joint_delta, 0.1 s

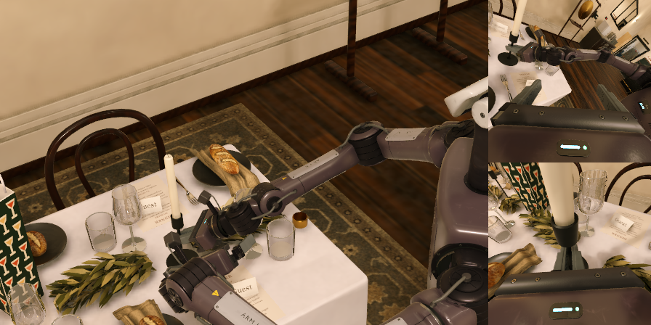R joints 61 32 -81 72 -8 -42 -91, 761 -160 130, 86 -3 -50, -4 -100 0, 8. L joints 85 47 -76 79 -61 55 -101, 551 85 362, -15 -92 -37, -82 -9 56, 110. Torso joints 711. Camera 167 1228 1540, 22 -75 -62, -97 -24 -5

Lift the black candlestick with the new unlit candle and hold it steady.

R518546506558463560479492 L454473515456515511550486
